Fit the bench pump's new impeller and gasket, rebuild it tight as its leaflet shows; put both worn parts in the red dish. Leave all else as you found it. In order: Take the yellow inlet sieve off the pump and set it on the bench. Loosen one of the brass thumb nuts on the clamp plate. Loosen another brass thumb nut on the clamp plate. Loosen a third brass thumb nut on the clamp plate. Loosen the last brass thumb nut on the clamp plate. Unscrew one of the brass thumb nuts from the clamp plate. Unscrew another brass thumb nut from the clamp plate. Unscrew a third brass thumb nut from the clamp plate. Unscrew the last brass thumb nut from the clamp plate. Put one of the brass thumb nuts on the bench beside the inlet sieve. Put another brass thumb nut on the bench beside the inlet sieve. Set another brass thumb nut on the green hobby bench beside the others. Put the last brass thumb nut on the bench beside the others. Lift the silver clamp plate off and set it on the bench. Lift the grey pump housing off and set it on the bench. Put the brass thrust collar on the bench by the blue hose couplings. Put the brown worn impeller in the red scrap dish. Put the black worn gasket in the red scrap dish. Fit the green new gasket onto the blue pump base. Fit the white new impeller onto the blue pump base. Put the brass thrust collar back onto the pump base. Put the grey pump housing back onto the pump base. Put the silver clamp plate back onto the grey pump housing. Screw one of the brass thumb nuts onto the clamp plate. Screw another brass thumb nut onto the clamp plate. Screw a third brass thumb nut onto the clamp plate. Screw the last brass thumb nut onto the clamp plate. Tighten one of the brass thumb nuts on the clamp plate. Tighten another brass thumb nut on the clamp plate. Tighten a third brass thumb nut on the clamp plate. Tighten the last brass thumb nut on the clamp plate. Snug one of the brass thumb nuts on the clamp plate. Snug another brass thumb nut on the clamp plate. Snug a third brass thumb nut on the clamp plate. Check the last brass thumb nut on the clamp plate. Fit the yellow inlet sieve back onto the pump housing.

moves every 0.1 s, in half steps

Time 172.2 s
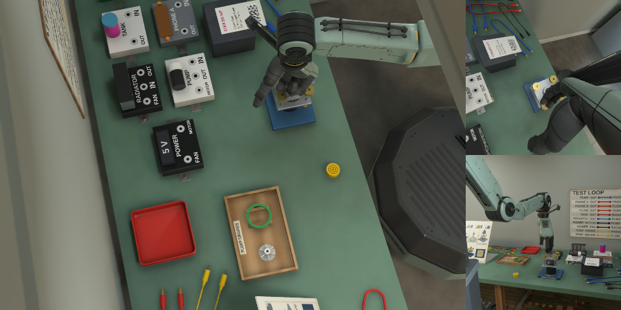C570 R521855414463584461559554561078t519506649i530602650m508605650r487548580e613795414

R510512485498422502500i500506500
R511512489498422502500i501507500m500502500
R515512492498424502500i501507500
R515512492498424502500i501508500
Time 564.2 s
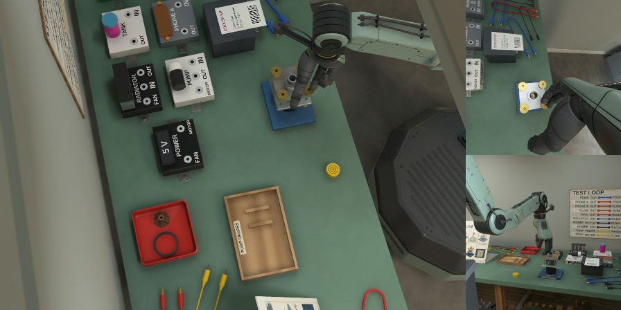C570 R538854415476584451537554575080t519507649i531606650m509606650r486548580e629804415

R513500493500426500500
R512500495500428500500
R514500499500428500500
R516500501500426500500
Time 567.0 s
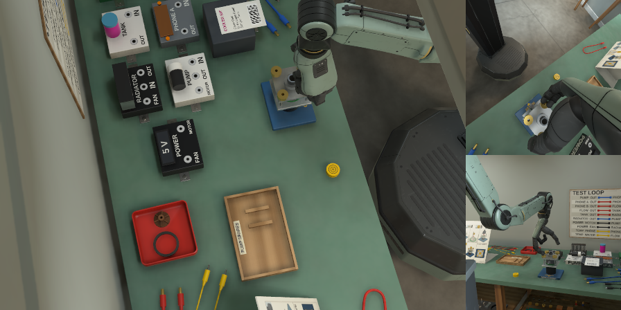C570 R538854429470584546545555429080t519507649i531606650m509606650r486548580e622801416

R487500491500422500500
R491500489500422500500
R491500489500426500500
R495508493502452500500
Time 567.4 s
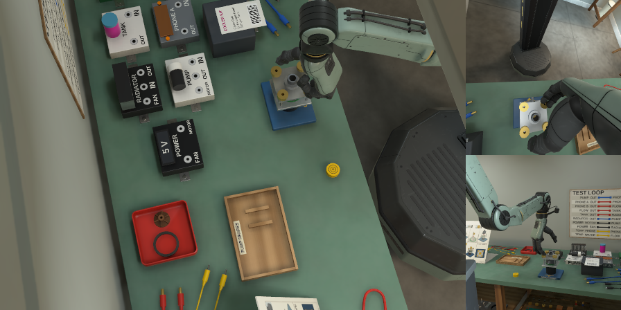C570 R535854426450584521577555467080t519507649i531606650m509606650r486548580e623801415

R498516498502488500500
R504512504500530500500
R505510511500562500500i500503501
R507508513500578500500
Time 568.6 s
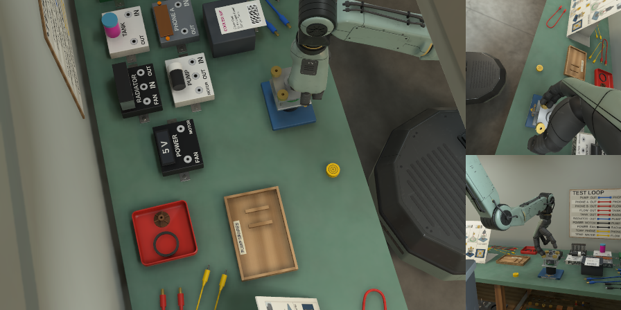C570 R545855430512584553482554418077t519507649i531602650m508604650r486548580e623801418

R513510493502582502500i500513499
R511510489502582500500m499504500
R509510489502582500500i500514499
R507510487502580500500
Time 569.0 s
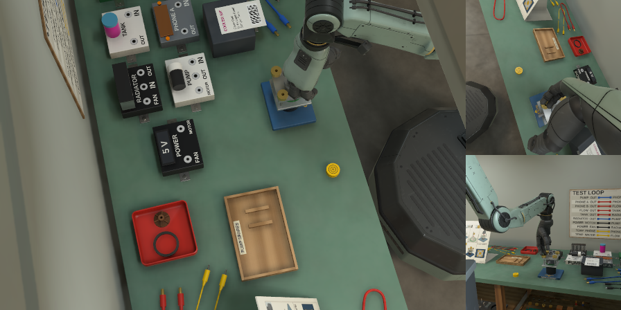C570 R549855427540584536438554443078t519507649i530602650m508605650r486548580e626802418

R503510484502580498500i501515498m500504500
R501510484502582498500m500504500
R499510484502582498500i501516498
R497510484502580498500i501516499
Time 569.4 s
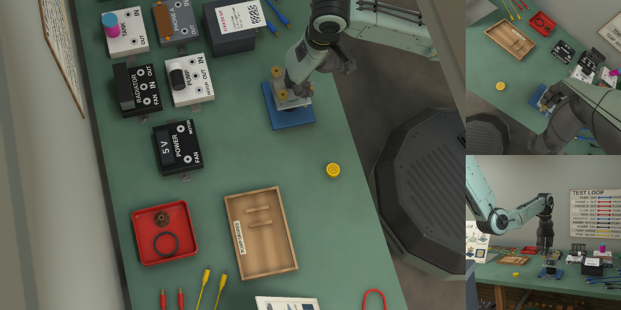C570 R551855422553584507417554488078t519507649i531603650m508605650r486548580e628804418

R495510484502578498500i501516499
R493510485500578498500i501517499m501505501
R491510487500578498500m500504500
R489512489500578498500i502516498
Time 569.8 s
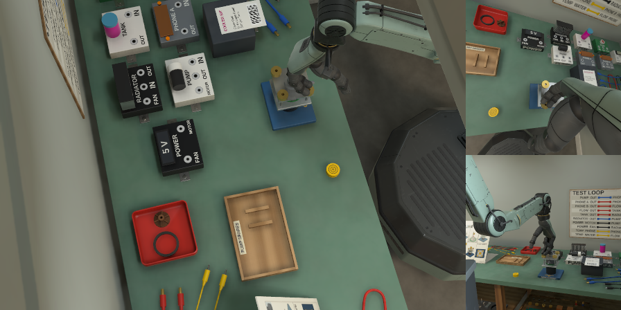C570 R549855418548584476424553537080t519507649i530605650m508607650r486548580e631805417

R487512491500578496500i502516498m500503500
R487512493500578496500
R487512493500576498500i503516498
R486512495498576498500m500502500
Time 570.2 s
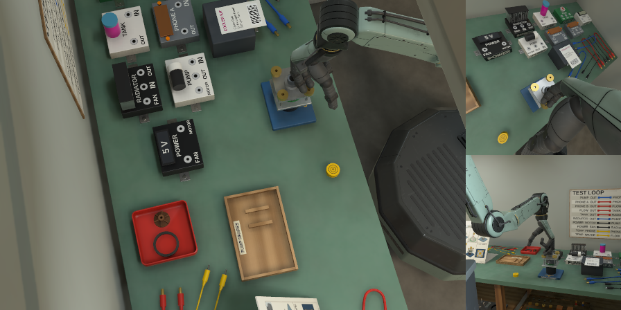C570 R546855414526585454457553573080t519507649i530605650m508607650r486548580e632806416

R484512499498576496500i503517497m500501500
R484512501498574496500
R484512501498574498500
R484512505498576498500i503516498m500500501
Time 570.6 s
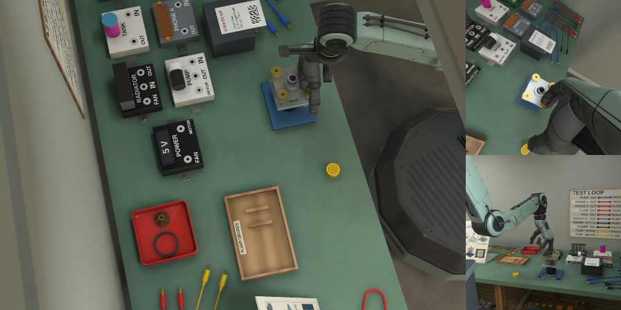C570 R541855414497584447503553584081t519507649i530606649m508608650r486548580e631805415

R485512507498576498500
R485512509496576500500
R487512511496576500500m500499500
R489514513498578500500
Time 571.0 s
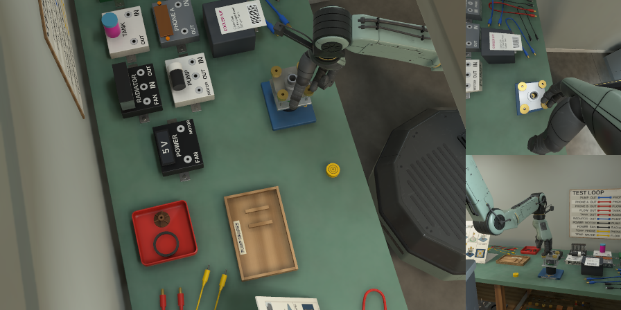C570 R537855416468584456548554569081t519507649i530607649m508607650r486548580e628804414

R491514513498578500500i503515499
R493512515498578500500
R495514516498578500500i503515499
R497510516498568500500
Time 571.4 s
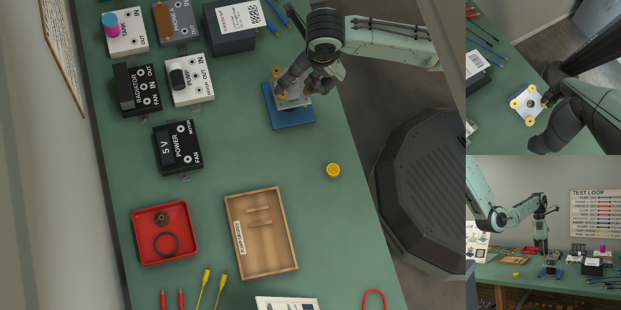C570 R534854419451584478576554536081t519507649i531607650m508606650r486548580e625802414

R499502510496538502500i503514498
R502494504498512502500
Ri502511498
R502498502i499498500
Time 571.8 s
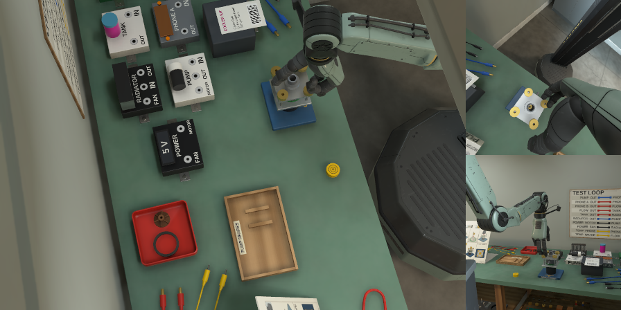C570 R534854421447584490582554516087t519507649i534619648m508606650r486548580e625802414

Ri498488502
Ri498488502
R500502498500490500500i499492501
R503502492500462500500
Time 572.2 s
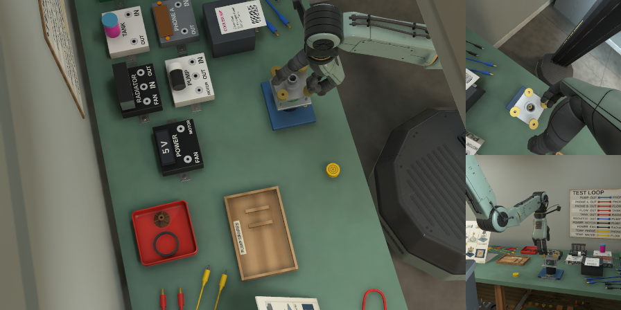C570 R534853421447584488582555519081t519507649i531607650m508606650r486548580e625802415

R505502488500436500500
R505502486500424500500
R507500487500424500500
R509500487500424500500
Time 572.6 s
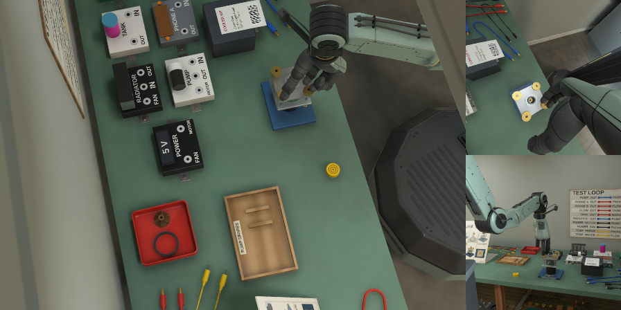C570 R536854417461584462560554558080t519507649i531606650m508606650r486548580e627804414

R509502489500424500500
R511502491500426500500
R515500493500426500500
R515500493500426500500
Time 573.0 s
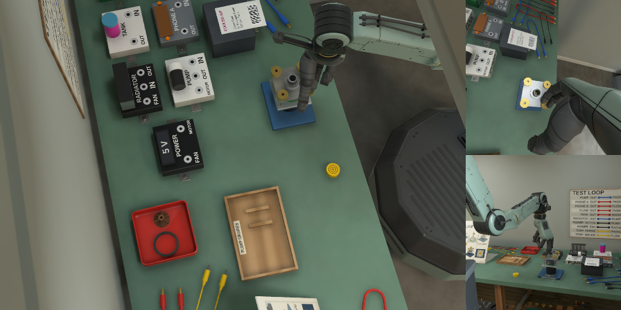C570 R540854414488584447518554582080t519507649i531606650m508606650r486548580e630805415

R514500497500428500500
R514500499500428500500
R514500501500428500500
R514500503500428500500
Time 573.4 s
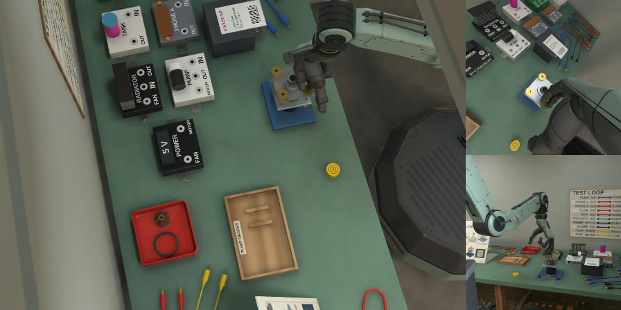C570 R544854414519584449472554579080t519507649i531606650m508606650r486548580e631805416

R516500505500426500500
R515500507500426500500
R511500509498426500500
R509500511498426500500
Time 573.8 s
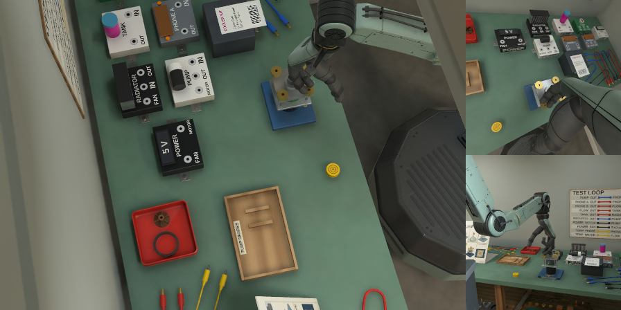C570 R548854416544584467433555551080t519507649i531606650m508606650r486548580e630805417

R509500513500424500500
R507500513500424500500
R505500514500424500500
R503500514500424502500
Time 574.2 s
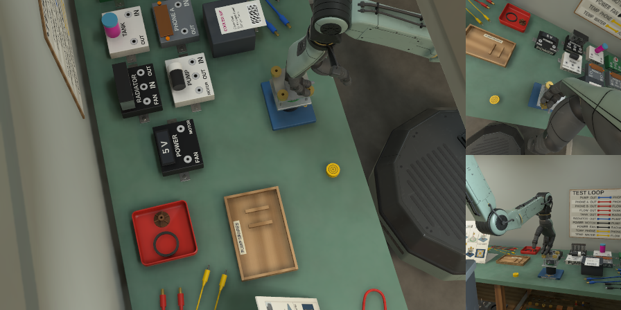C570 R550854421555584497416555505080t519507649i531606650m508606650r486548580e629804418

R501500514500424502500
R499498516500424500500
R497498516500422498500
R495500514500422500500
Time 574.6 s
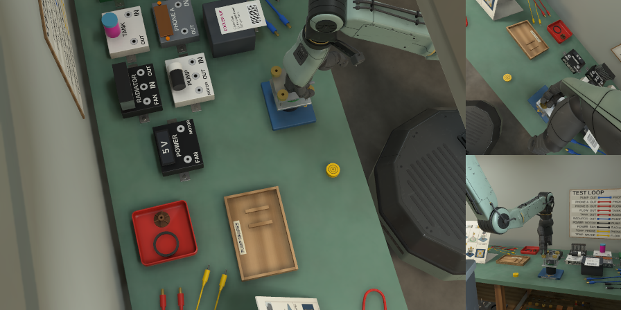C570 R550854426547584529428555456080t519507649i531606650m508606650r486548580e626803418

R491500511500422500500
R489500511500422500500
R487500509500422500500
R487500509500422500500
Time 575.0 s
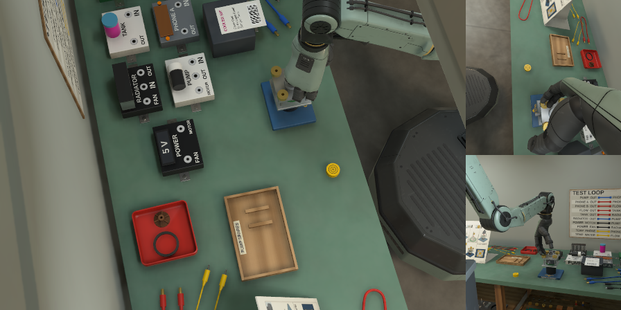C570 R546854429522584550466555423080t519507649i531606650m508606650r486548580e624802418

R485500507500422500500
R486500503500422500500
R486500501500422500500
R484500499500422500500
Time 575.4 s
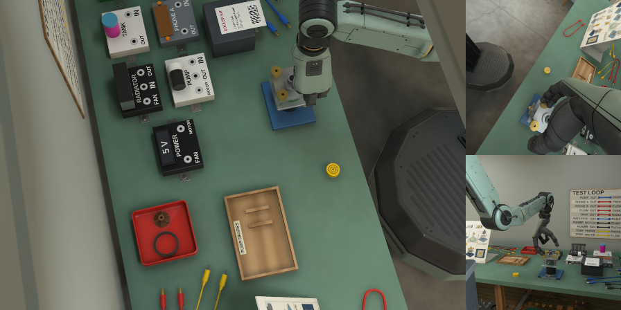C570 R541854430489584553516554418080t519507649i531606650m508606650r486548580e623801417

R484500497500422498500
R486500495500422498500
R487500493500422500500
R489500489500422500500
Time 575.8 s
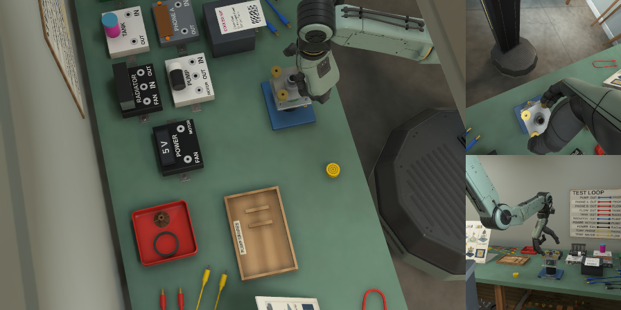C570 R537854428461584537561554442080t519507649i531606650m508606650r486548580e622800416

R491500487500422500500
R493504491500440500500
R496514496502472500500
R500514502502512500500
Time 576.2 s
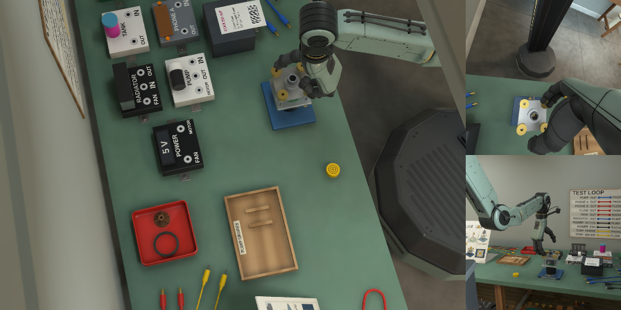C570 R535855425449584518580554473080t519507649i531605650m508606650r486548580e623801415

R503512508500552502500
R505510512500574502500i500503500
R509510511500580502500i499505499
R511510509500582502500
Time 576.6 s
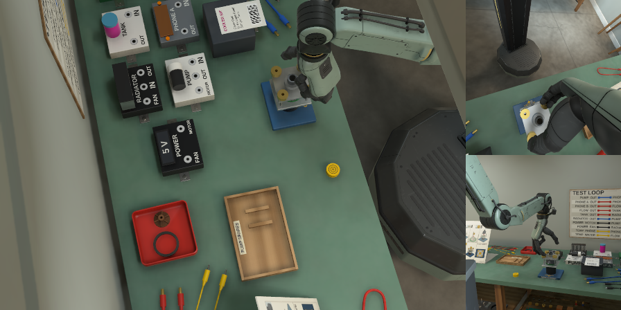C570 R537855428463584539558554439077t519507649i531601650m508605650r486548580e622800416

R511510509502582502500i499507499
R512508505502582502500i500508500
R514508503502582502500m500502500
R514508501502580502500i500508500
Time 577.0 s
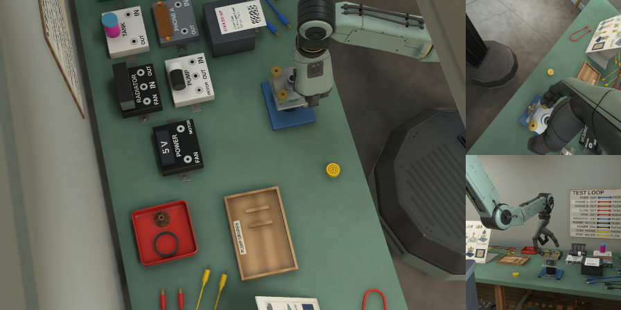C570 R542855430492584553513554417078t519507649i531602650m508605650r486548580e622800417

R514510499502580500500i500509500
R514510495502582500500i500510500m499502501
R515510493502582500500
R513510491502582500500i500511499
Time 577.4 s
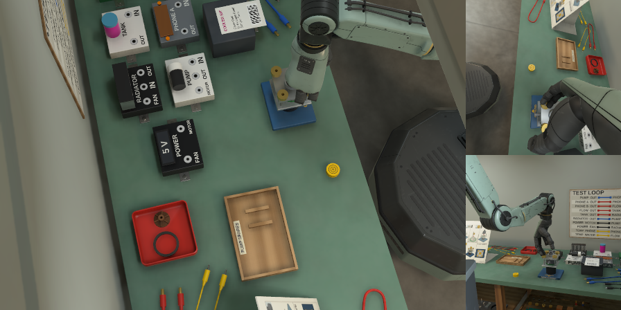C570 R547855429524584548463554424078t519507649i530602650m508605650r486548580e624801418

R511510491502582500500i500512499
R509510489502582500500i501513499
R505510486504582498500m500503500
R503510486502582498500i501513499
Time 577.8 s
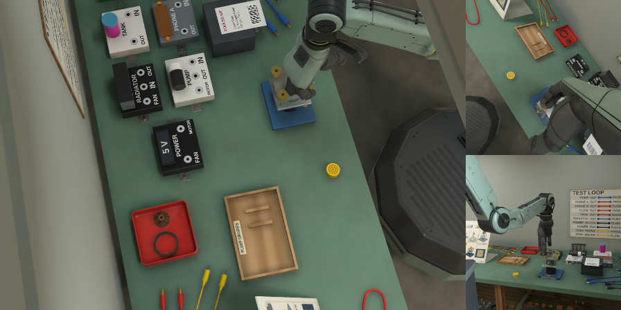C570 R550855425547584525426554459078t519507649i530603650m508605650r486548580e627803418

R503510484502580498500i501514499
R499510484502580498500
R497510484502580498500i501515499
R495510486502578498500i501515498
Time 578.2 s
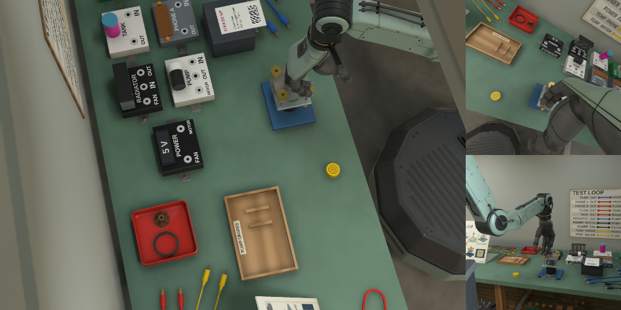C570 R550855420553584494416554508079t519507649i530603650m508606650r486548580e630805417

R491510487500578498500i501515498m500503500
R489512489500580496500i502515498
R489510489500578496500i502515498m499503500
R487510491500578496500i502515498
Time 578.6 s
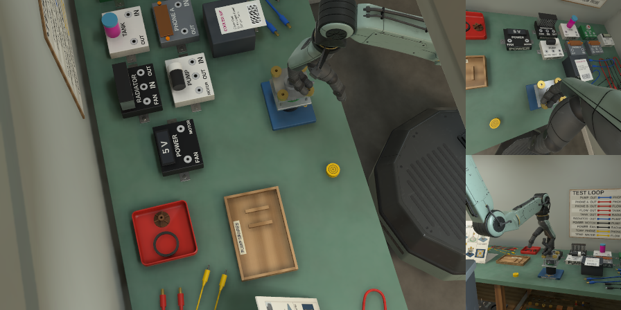C570 R548855416541584465435554553080t519507649i530605650m508607650r486548580e631805416

R487512493500578498500
R486512495500576498500i503515499
R486510497498576498500
R484510499498576498500
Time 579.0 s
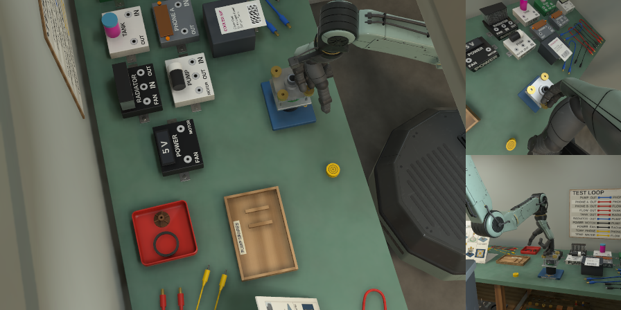C570 R544855414515585449474553581080t519507649i530605650m508607650r486548580e632806415

R484512501498576498500i503515498m500500501
R484512505496574498500
R483512507496574498500
R485512507498576498500
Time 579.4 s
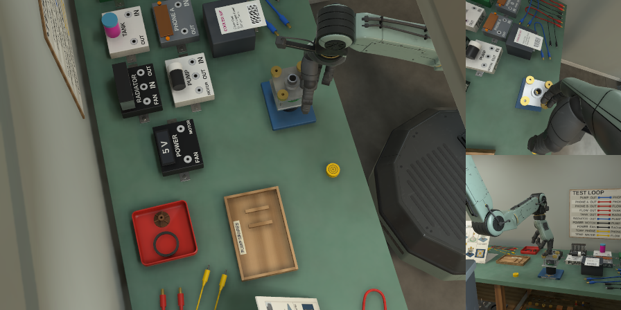C570 R539855414485584448522554581080t519507649i530605650m508607650r486548580e630805415

R485512509498578498500
R487512511498578500500i503515498m500499500
R489512513498578500500
R493512515496576500500m500499499
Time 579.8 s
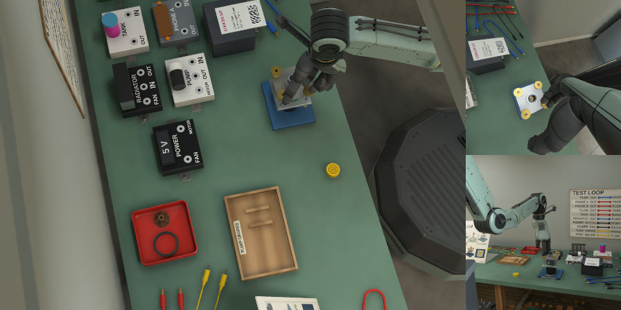C570 R535855417459584466563554556080t519507649i531606650m508606650r486548580e627803414

R494512518496576500500
R496512518498576500500
R499504512498552500500
R501494506498520502500i503514498
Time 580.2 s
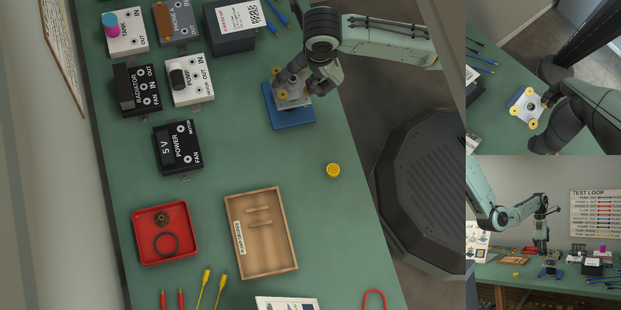C570 R534855421447584489582554518081t519507649i531608650m508606650r486548580e624802414

R502492504500506502500i502512499
Ri500501500
Ri498489502
Ri498487501
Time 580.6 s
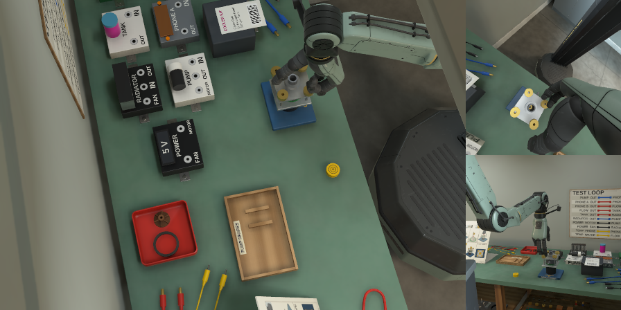C570 R534853421446584490582555516085t519507649i533615649m508606650r486548580e625802415

hold
Ri499496500
hold
hold
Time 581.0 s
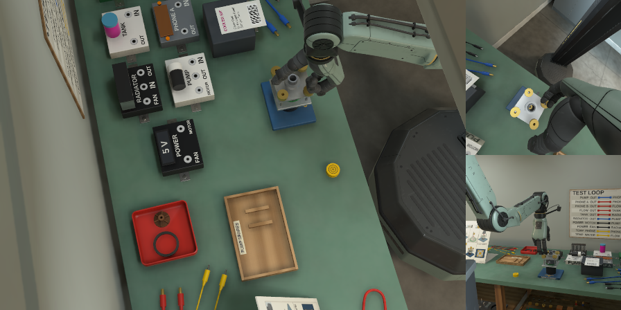C570 R534853421446584490582555516080t519507649i531606650m508606650r486548580e625802415

R502492496500482500500
R501484492500460500500
R501482490498442500500
R499484490498430500500
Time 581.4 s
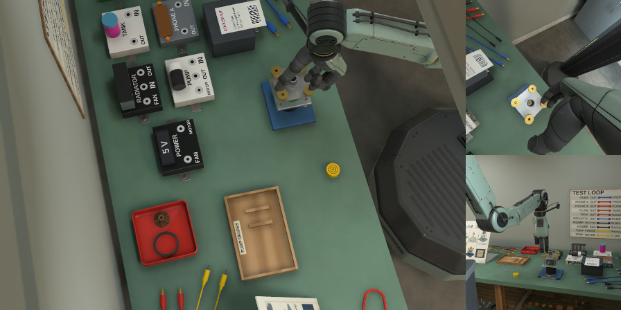C570 R534850419453584472572555543080t519507649i531606650m508606650r486548580e625802415

R492490497500428500500
R479496506502430500500
R473500512500430500500
R468500517500430500500
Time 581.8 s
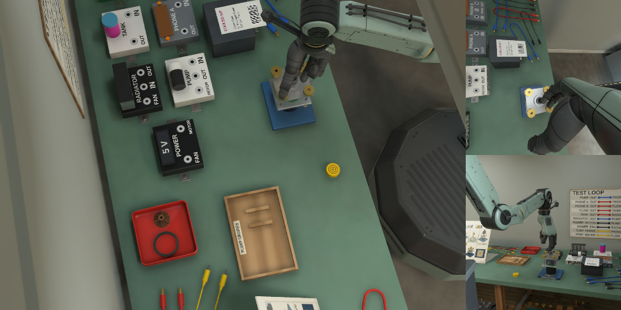C570 R531849419475584451539555574080t519507649i531606650m508606650r486548580e622801416

R466500523500432500500
R468498523500432502500
R474498524500430502500
R484502519502428502500
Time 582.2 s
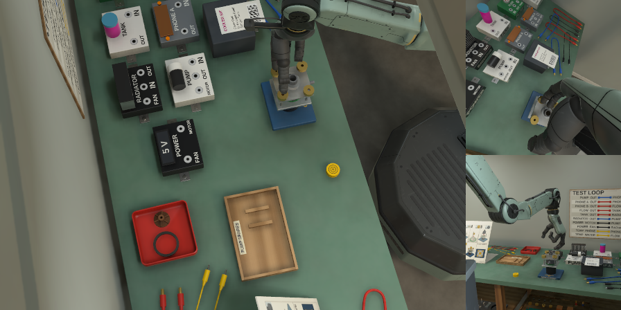C570 R525849424504583445495555583080t519507649i531606650m508606650r486548580e615795420

R497504512502426502500
R505508509500428500500
R508508505500440500500
R510508503500454502500
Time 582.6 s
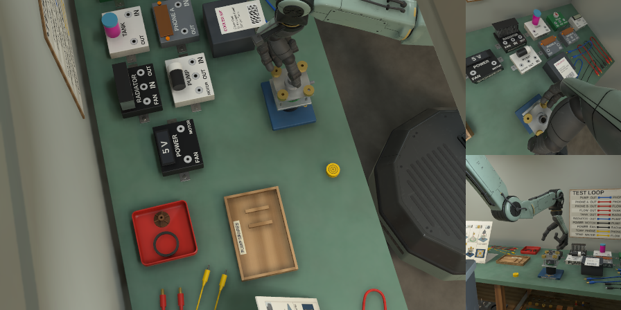C570 R527851426530584454455555570080t519507649i531606650m508606650r486548580e612794422

R508508503500474502500
hold
R500500500
hold
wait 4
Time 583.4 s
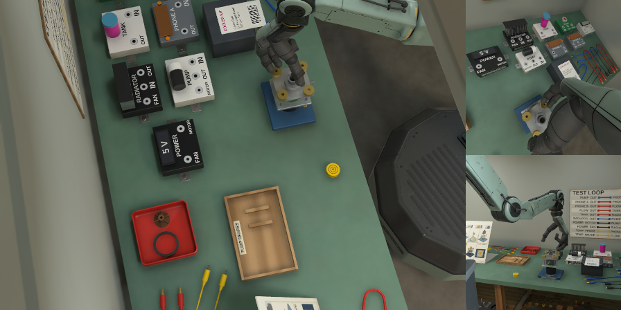C570 R528852427533584456449555567080t519507649i531606650m508606650r486548580e613794422

R500514500
R500526500500506500500
R494520497502532500500
R490512495500560498500
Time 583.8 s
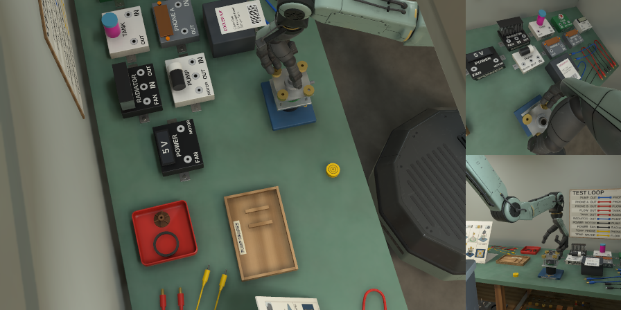C570 R527854427527584454457554572077t519507649i530602650m508605649r486548580e613794422

R489508493498572498500
R488508495498576498500i501506500m500501501
R486508497498576498500i501507500m500501501
R488508499498574498500
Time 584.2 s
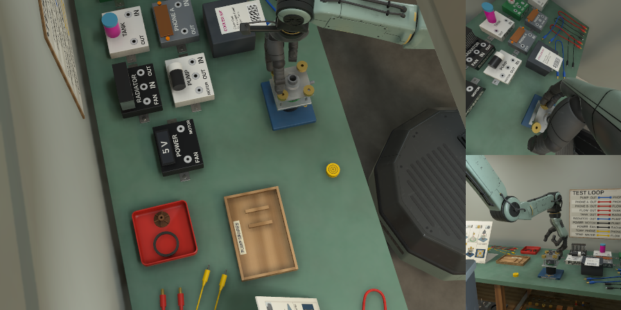C570 R523854426498584446502554584077t519507649i530602650m508605649r486548580e613794421

R488510501498576500500i501508500m500502501
R488510503498576500500i501508500
R488510505498576500500i501509500
R489510509498576500500i501509500
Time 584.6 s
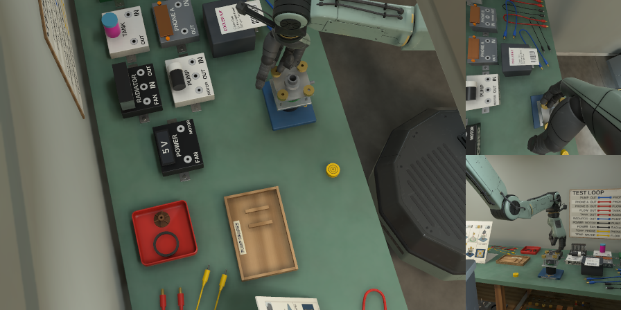C570 R519854428468584456548554569078t519507649i530603650m508606650r486548580e611792420

R489510509498576500500i501510500
R491512511498578500500i501510499
R495512514496578500500i502510499
R497512514496576500500i502511499
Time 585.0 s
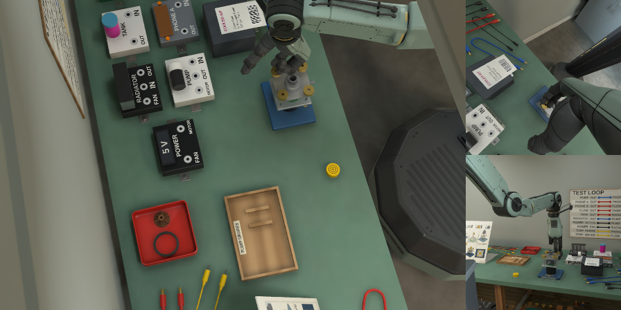C570 R516854432449584481579554530079t519507649i530603650m508606650r486548580e607790420

R499504510498554500500i502511499
R500494502
R500490500500504502500i501511499
Ri500507499m500499500
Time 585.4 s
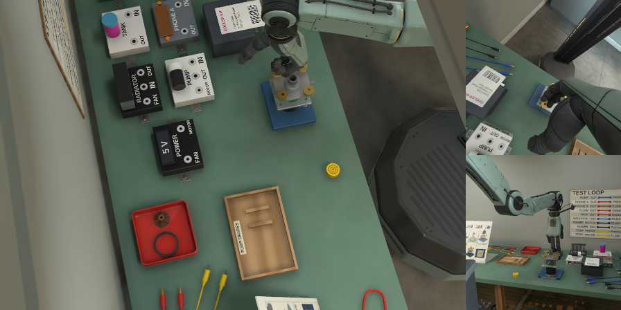C570 R515853434447584494584554511084t519507649i532613650m508607650r486548580e606789420

Ri499496500
Ri499492501
Ri499492501
R501502494498478500500
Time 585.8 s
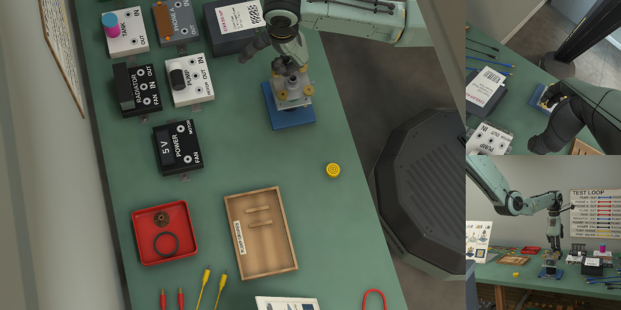C570 R515853434446584494583554511081t519507649i531608650m508606650r486548580e607789420

R503502488498446500500i500498500
R505502486500428500500
R507502487500424500500
R507500487500424500500
